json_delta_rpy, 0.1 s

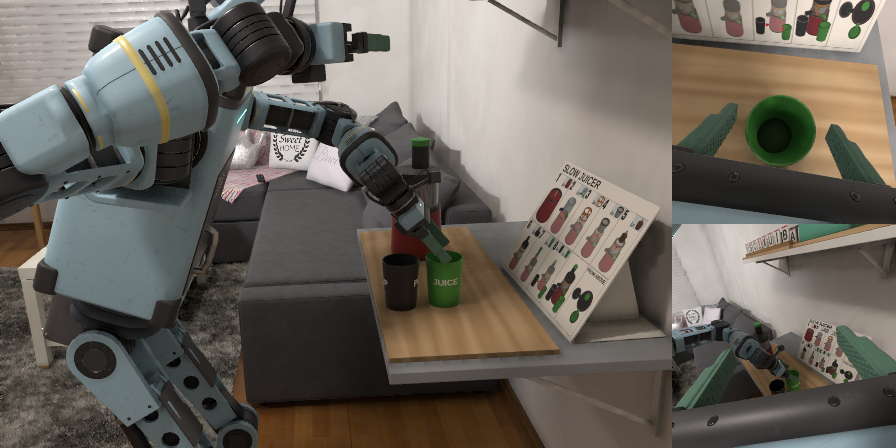R 330 -274 1316, 54 84 -7, 84 -54 8, 110. L 547 103 875, 63 -10 -77, -16 -99 0, 98. Base. Camera 286 -1223 1356, 2 95 -30, 100 -4 -4

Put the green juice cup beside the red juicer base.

{"left": {"position": {"x": 1.8, "y": -0.4, "z": -7.9}}}
